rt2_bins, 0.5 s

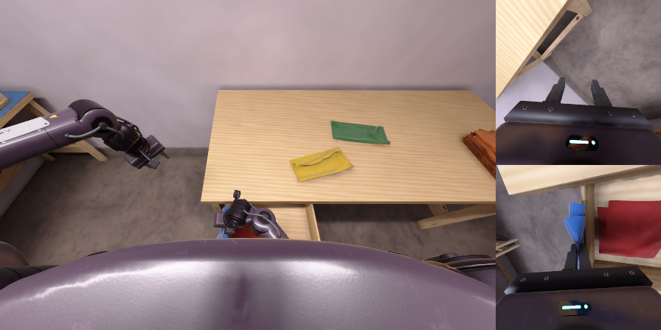R 268 97 792, 1 33 -94, -1 -94 -33, 4. L 479 349 953, 24 0 -97, -69 71 -18, 50. Base. Head 0 58. Camera 123 3 1500, 53 0 -85, 0 -100 0

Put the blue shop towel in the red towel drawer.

0 126 91 112 153 130 128 242 128 128 128 128 128 128 138 128 128 128 128 128
